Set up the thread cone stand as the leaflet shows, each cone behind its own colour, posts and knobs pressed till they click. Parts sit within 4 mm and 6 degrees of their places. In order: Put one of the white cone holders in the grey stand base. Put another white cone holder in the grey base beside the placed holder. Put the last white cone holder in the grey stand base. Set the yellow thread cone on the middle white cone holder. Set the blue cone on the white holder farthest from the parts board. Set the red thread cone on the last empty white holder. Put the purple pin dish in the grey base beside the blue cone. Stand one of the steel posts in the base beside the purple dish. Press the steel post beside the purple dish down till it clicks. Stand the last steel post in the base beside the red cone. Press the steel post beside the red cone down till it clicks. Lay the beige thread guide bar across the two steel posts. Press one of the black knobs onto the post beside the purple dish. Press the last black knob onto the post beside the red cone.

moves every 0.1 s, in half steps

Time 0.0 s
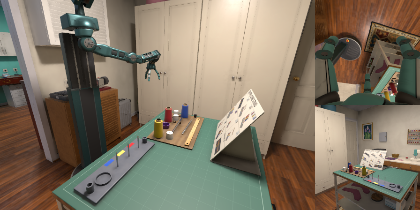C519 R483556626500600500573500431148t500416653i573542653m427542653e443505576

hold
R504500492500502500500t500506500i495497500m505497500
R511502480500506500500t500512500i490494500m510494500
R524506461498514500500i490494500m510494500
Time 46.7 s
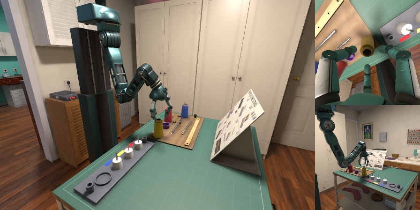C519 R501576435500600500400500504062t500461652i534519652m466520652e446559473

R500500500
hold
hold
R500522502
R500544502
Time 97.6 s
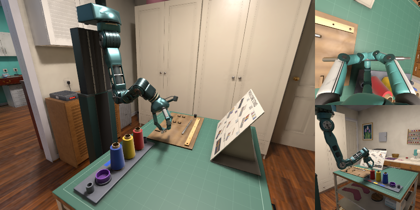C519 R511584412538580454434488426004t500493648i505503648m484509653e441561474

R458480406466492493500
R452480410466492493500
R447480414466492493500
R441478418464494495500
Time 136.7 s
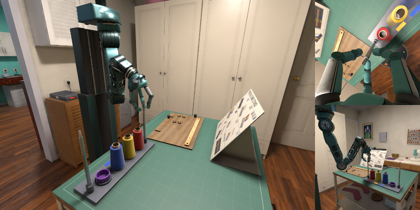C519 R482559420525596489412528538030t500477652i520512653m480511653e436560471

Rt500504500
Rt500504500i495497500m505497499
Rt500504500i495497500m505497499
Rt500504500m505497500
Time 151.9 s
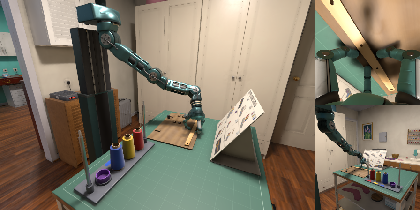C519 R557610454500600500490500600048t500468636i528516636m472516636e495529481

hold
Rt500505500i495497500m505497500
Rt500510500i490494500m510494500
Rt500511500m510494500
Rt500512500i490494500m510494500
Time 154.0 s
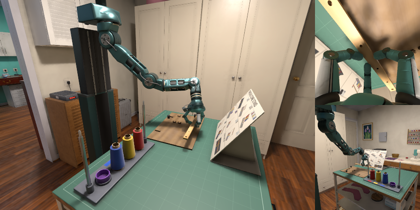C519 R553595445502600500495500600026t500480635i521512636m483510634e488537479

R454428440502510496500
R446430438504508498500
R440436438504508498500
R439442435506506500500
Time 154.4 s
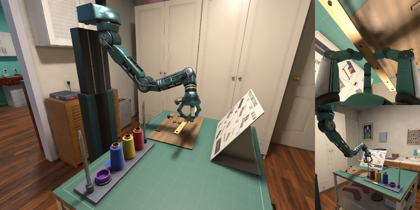C519 R542581432504600503501497600026t500480635i521512636m483510634e481541473

R437446433508502502500
R435450429508500504500
R433452427508498504500
R431454429506496504500
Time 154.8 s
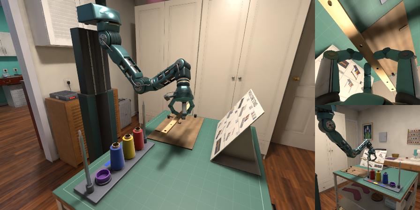C519 R528570418502600508501491600026t500480635i521512636m483510634e477541463

R429454433506496504500
R424456439506496502500
R422456441504494502500
R418458445502494502500
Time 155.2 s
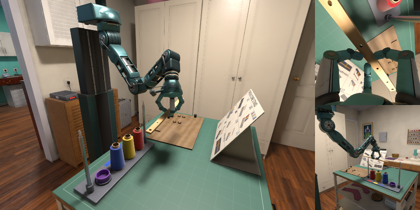C519 R511561405500599512497488599026t500480635i521512636m483510634e472540454

R416458449502494504500
R414458453502492504500
R412458454500492504500
R410460456498494502500
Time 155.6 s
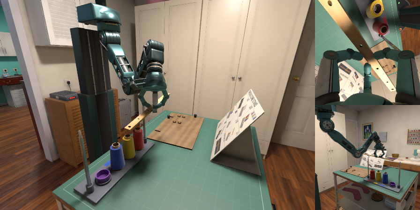C519 R493552395498599512492488599026t500480635i521512636m483510634e465538445

R408464458494496500500
R408468456490500500500
R410472456488504498500
R417482463488508498500
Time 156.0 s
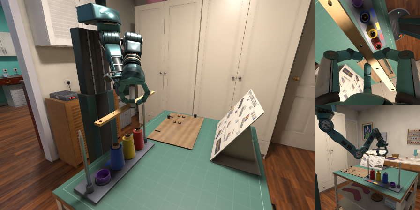C519 R474546386499600505493495600026t500480635i521512636m483510634e455538439

R427494469488508498500
R447506478492506500500
R467512487496504500500
R486516495
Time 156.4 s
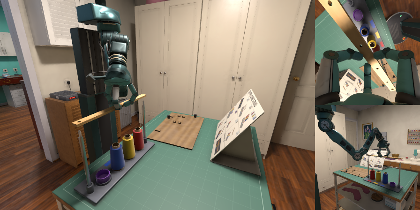C519 R463547382500600500497500600026t500480635i521512636m483510634e448540438

R496514498
R500508500500500502500
R500504500
hold
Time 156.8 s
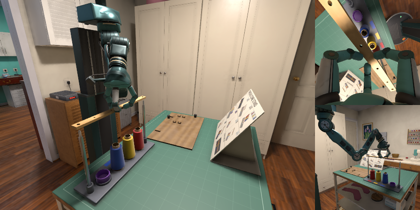C519 R463549382500600500497500600026t500480635i521512636m483510634e448541439

hold
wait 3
R502508500500502500500
R504514500500504502500
R502516500
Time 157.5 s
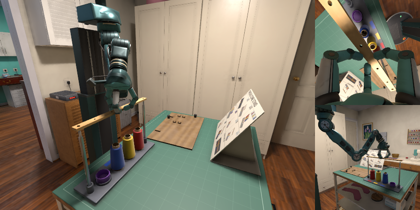C519 R464551382499600500499500600026t500480635i521512636m483510634e448542440

R502512500500502500500
R500510500
R500508500
R500506500
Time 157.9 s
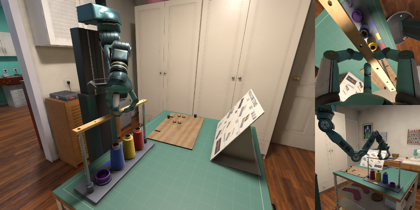C519 R464553382499600500499500600026t500480635i521512636m483510634e447543441

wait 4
R500500500
hold
hold
R500508500
R500514502
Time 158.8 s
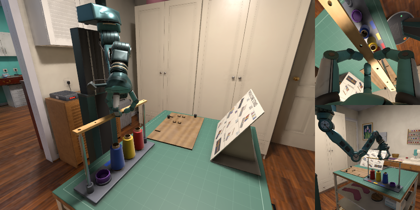C519 R464554381499600500499500600026t500480635i521512636m483510634e447544442

R500516502
R500514500
R500512500
R500508500
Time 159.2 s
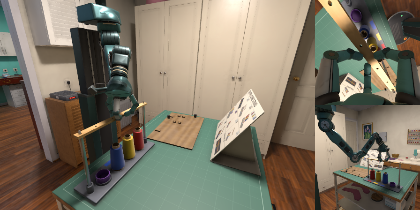C519 R464557382499600500499500600026t500480635i521512636m483510634e447545443

R500504500
hold
hold
Rt500500501i493496498m503498500
Rt500488511i505503511m491505512
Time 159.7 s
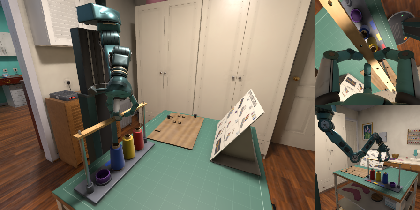C519 R464557382499600500499500600027t500479635i521512636m483510635e447545443

R500504500t500462520i527516519m468518521
Rt500447518i541524517m453527518
Rt500450507i542524507m453527507
hold
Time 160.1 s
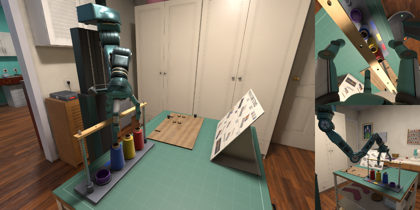C519 R464558382499600500499500600130t500425655i562536655m436537655e446545444

Rt500486497i516509497m485509497
hold
Rt500496499
hold
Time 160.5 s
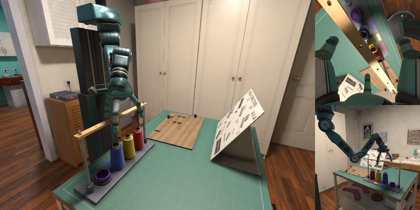C519 R464558382499600500499500600148t500415652i573542653m427542653e446545444

Rt500499500
R500496500t500511500i495497500m505497500
R502488502t500514500i490494500m510494500
R510482510500496500500i490494500
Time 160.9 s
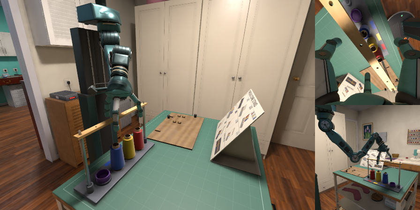C519 R464556382499600500499500600134t500426653i566538653m434538653e447545443

R523484523500492500500t500508499i491495499m509495499
R536492539500486500500t500506500i491495499m509495499
R550504560502482502500t500505500i490494500m509495500
R557516574502478502500t500505500i489494500m510494500
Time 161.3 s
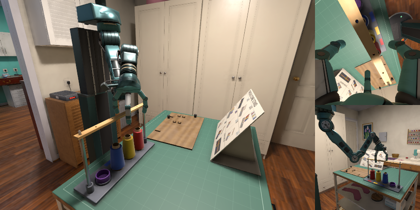C519 R473556391498600500488499599113t500433652i555532652m444532652e450546447

R559522584502476500500t500506500i489494500m511494500
R552524590502474500500t500507500i489494500m510494500
R548524594502472500500t500508500i489494500m510494500
R544524596504472502500t500508500i489494500m511494500
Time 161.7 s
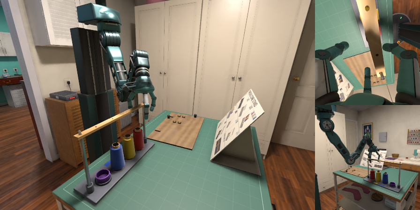C519 R484560410498600501469499595088t500442652i542524652m456525652e453552459

R542524596504472502500t500509500i490494500m510494500
R542526594502470500500t500509500i490494500m510494500
R546528590502470500500t500510500i490494500m510494500
R551528588502468502500t500512500i490494500m510494500
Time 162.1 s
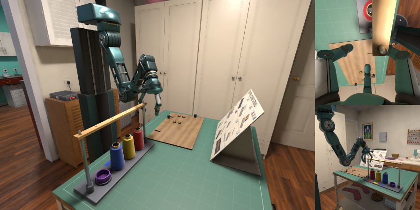C519 R493566430496600501450497586063t500453652i530518652m468518653e453557471

R553530588502468502500t500512500i490494500m511494500
R550532590502468500500t500512500i496498500m509495500
R546534594504466500500t500512500i496497500m505497500
R538532596504466500500t500512500m503498500
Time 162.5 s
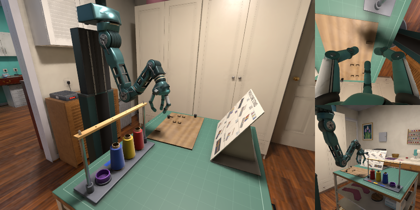C519 R504573449494600501430495571040t500468652i524514652m477513653e451559481

R532532597502466500500t500501500i496498499m503498499
R528532599502466500500t500503498i491495497m508495497
R528532599502466500500t500503500i499500500m501500500
R532530597500464498500t500505499i498499499m503498499
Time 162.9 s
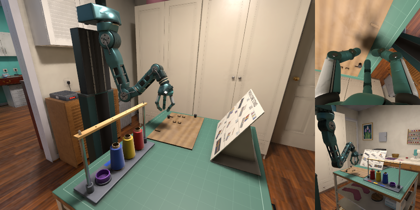C519 R510579470494600500415495552030t500473652i518511651m482511651e448561488

R534530595500464496500t500507499i495497498m505497498
R534528595502464494500t500501501i502501501m497502501
R534528595502466494500t500501500i499500500m499500500
R528530589502468494500t500498501i505503502m494503502
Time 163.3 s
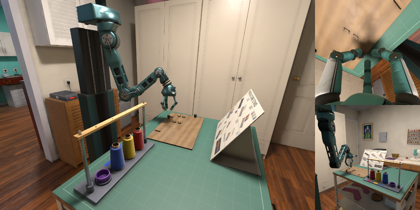C519 R517586490497600498404498528028t500476652i518510651m481511651e446562493

R521530577502474494500
R512526557504482496500
R507520534504488496500
R501512516
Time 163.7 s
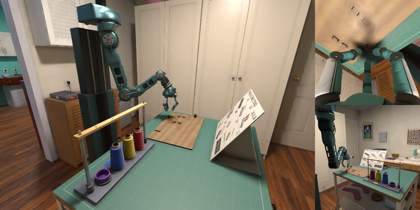C519 R520591501500600500401500516033t500475652i521512652m479512652e444562495

R500506506
R500502502500500500500
hold
hold
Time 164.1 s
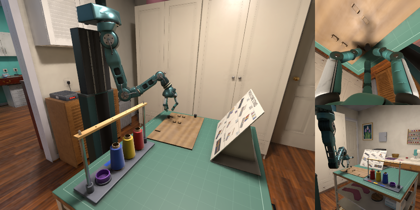C519 R520591501500600500401500516033t500475652i521512652m479512652e444562495

hold
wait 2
R500518500
R500538500
R498550500
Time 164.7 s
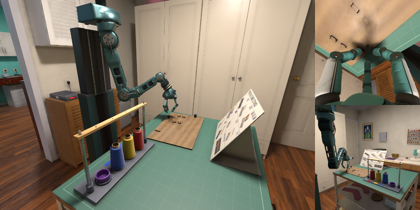C519 R520595501500600500401500516033t500475652i521512652m479512652e442562495

R500548498
R500538498
R500528500
R500514500
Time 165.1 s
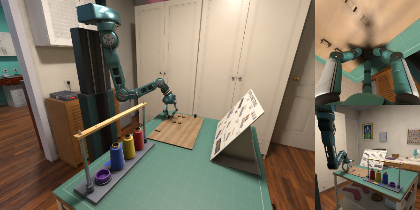C519 R520603501500600500401500516033t500475652i521512652m479512652e439563495

hold
hold
Rt500502500i498499500m502499500
Rt500507500i493496500m507496500
Rt500511500i491495500m510494500
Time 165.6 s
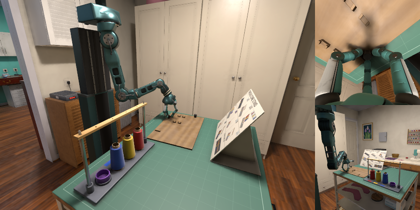C519 R520604501500600500401500516025t500479652i518510652m482511652e439563495

Rt500501500i498499499m503499499
Rt500507498i491495496m509495496
Rt500511494i484491491m515491491
Rt500516492i480489488m519489488
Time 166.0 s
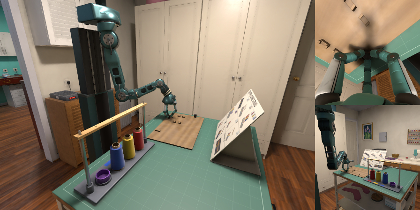C519 R520604501500600500401500516016t500483652i514508651m486508651e439563495

Rt500514493i482490489
hold
Rm517490490
hold
R500498500
R500490498
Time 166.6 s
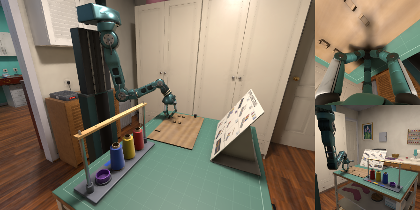C519 R520604501500600500401500516015t500483651i513508651m487508651e439563495

R500480492500502500500
R503468476500510500500
R504460456500516500500
R503456432500524500500
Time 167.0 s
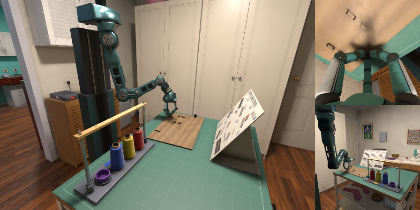C519 R520597496500600500402500522015t500483651i513508651m487508651e441563494

R497456414498530500500
R492456404498534500500
R486458399498536500500
R480460399500538500500
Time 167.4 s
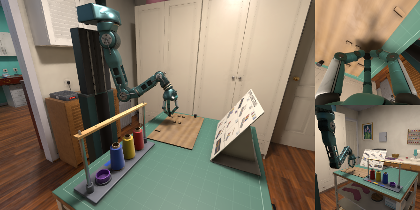C519 R519588477501600500410501544015t500483651i513508651m487508651e445562491

R478460401500538500500
R478462401498536500500
R480466401498536500500
R484468399498536500500
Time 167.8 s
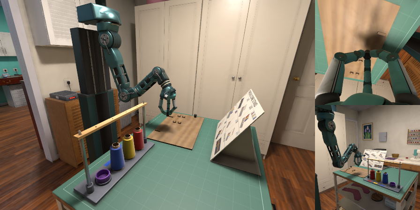C519 R514580456501600500425501567015t500483651i513508651m487508651e449561485

R488468397498534500500
R486468395498532502500
R482468395498532502500
R474468399500532500500
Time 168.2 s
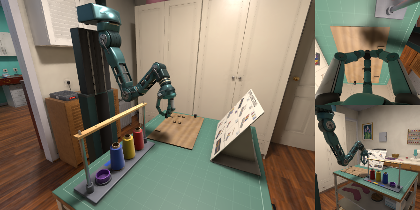C519 R511574434500600499444501583015t500483651i513508651m487508651e456557476

R470466401500532500500
R462466404498532500500
R458464406498532500500
R452464408498530500500
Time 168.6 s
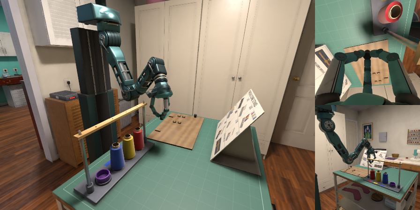C519 R503567414501600499465501593015t500483651i513508651m487508651e459552464

R447462412498530502500
R441462416500530502500
R437462419500530500500
R431462423498528500500
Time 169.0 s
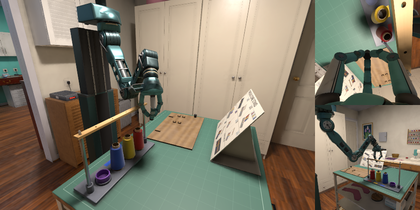C519 R491559396500600499486501599015t500483651i513508651m487508651e459546452

R429462425498528500500
R431462425500528500500
R435466421500528500500
R439468418500528500500
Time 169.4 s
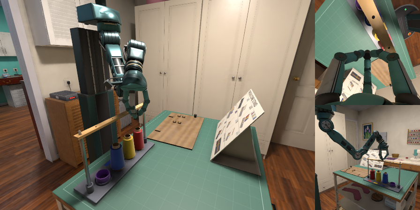C519 R476551380500600499506501600015t500483651i513508651m487508651e455539440

R439470416500528500500
R437470415500528500500
R433470417500526500500
R429468423500526500500
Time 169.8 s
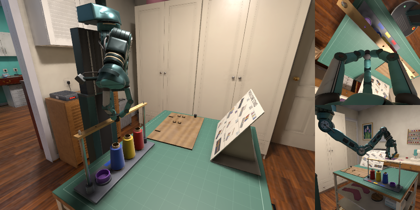C519 R463545362500600500526500597015t500483651i513508651m487508651e450528428

R427470429498526502500
R426474439498524502500
R432482449500520500500
R447494464500516500500
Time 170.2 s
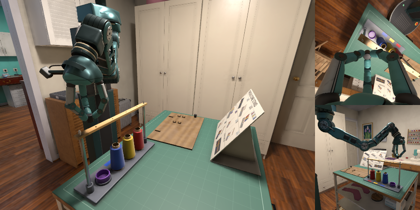C519 R447540349500600500542500591015t500483651i513508651m487508651e443518419

R465506477498510500500
R482512489498506500500
R494512498
R500508500
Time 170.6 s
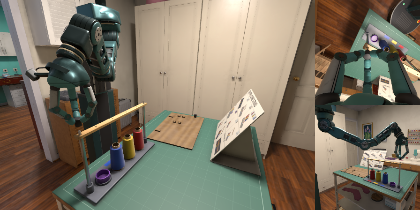C519 R442541346500600500547500588015t500483651i513508651m487508651e440516418

hold
hold
R500502500
hold
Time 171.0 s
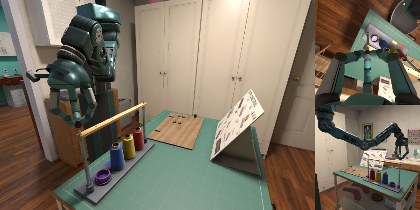C519 R442542345500600500547500588015t500483651i513508651m487508651e440517418

hold
hold
R500506502
R498512502
R498516502
